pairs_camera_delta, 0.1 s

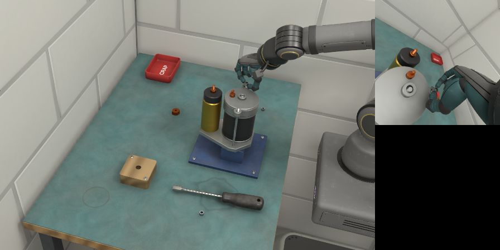R 154 -105 1212, -2 72 69, -56 -58 59, 10, tips 16 22 91, 15 50 92, 5 38 53. Base. Camera 901, 4 -75 -66

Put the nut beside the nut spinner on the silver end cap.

position x=+0 y=+0 z=+0 grip=+14 thumb thumb_x=-2 thumb_y=-7 thumb_z=+0 index index_x=-2 index_y=+13 index_z=+0 middle middle_x=+0 middle_y=-1 middle_z=+4 | base forward=+0 left=+0 turn_left=+0.0
